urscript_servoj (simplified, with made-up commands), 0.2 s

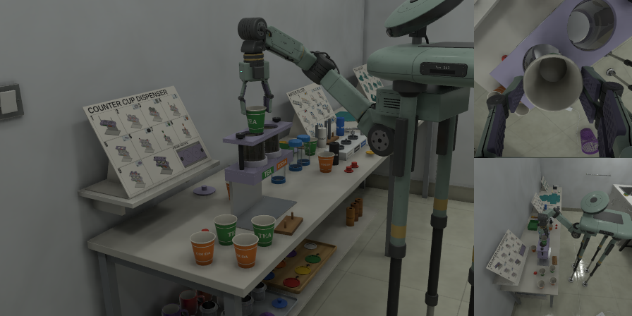R joints 6 123 -66 87 -55 113 120, 519 326 384, 0 -1 -100, -42 -91 1, 68. Torso joints 608. Base. Camera -552 1386 682, 71 -64 -29, -68 -73 -4
servoj([0.1076, 2.1526, -1.1435, 1.5191, -0.9611, 1.9636, 2.0999])
rq_move(110)
set_torso([0.608])
set_base([0.000, 0.000, 0.0000])

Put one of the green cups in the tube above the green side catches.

servoj([0.0935, 2.1156, -1.1899, 1.5697, -1.0022, 1.8963, 2.1170])
set_base([0.000, 0.000, -0.0007])
